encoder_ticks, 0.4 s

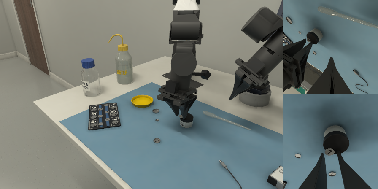R joints 43 18 100 51 96 28, 318 -59 43, 20 5 -98, -25 97 -1, 22. L joints 61 -20 131 34 106 66, 216 36 103, 50 -34 -79, -6 90 -43, 0. Camera 753 328 409, -53 -71 -46, -79 61 -3
2532,2255,3185,2634,3139,2364,22,2738,1820,3543,2435,3249,2804,0

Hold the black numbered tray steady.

2532,2255,3184,2634,3138,2364,13,2738,1820,3543,2435,3249,2804,0
